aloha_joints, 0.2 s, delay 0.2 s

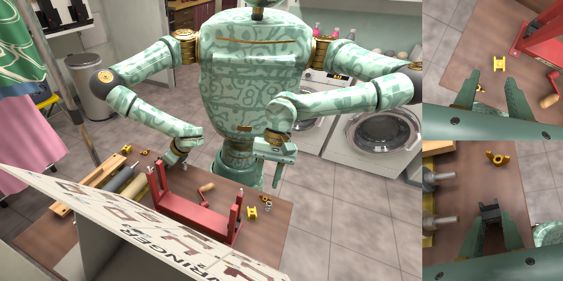R joints 91 41 -122 122 116 -123 56, 307 -300 24, -17 -58 -80, -96 28 0, 26. L joints 104 25 -108 119 90 -85 -62, 453 55 135, 38 -8 -92, -12 -99 4, 38. Torso joints 337. Base. Camera 868 -64 619, -77 -8 -64, -11 99 1
[1.821, 0.442, -1.880, 2.070, 1.564, -1.480, -1.086, 0.34, 1.581, 0.721, -2.137, 2.135, 2.021, -2.139, 0.975, 0.23, 0.337, 0.000, 0.000, 0.000]

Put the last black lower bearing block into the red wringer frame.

[1.823, 0.442, -1.880, 2.072, 1.566, -1.480, -1.085, 0.34, 1.713, 0.828, -2.040, 2.278, 2.076, -2.245, 0.756, 0.00, 0.337, 0.000, 0.000, 0.000]
